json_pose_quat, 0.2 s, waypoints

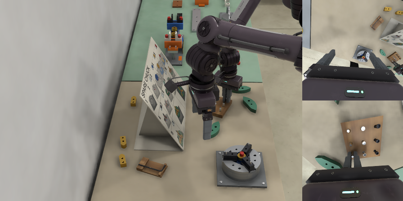R 257 -419 33, 0 0 -100, 75 -67 0, 7. L 506 80 367, 0 0 -100, 0 -100 0, 110. Base. Camera 757 979 1161, -10 -79 -61, -98 16 -5
{"right": {"position": [0.257, -0.419, 0.033], "rotation": [0.002, -0.913, -0.408, -0.001], "gripper": 0.007}, "left": {"position": [0.506, 0.080, 0.367], "rotation": [0.001, -1.000, 0.000, 0.001], "gripper": 0.110}, "base": [0.000, 0.000, 0.000]}

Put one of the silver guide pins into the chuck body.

{"right": {"position": [0.257, -0.418, 0.033], "gripper": 0.000}}
